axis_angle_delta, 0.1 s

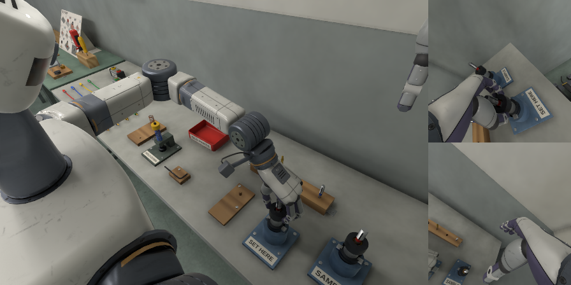R 488 -284 485, 0 0 -100, 100 0 0, 96, tips 15 -12 123, 21 106 124, 4 106 125, -13 107 122, -28 104 102. L 399 -150 130, 0 0 -100, -2 100 0, 35, tips 15 -22 124, 24 -72 125, 6 -72 125, -10 -41 56, -22 -41 51. Camera 78 -309 674, 49 57 -66, 70 -71 -8

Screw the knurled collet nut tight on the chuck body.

right position: 0.0 0.0 0.0
left position: 0.1 0.0 0.0; rotation: -0.01 0.01 -1.00 20.4; gripper: 2.0; thumb: 0.0 -1.5 -0.3; index: -0.1 0.8 -0.2; middle: 0.0 0.7 -0.2; ring: 0.0 -0.1 -0.1; little: 0.0 0.0 0.0
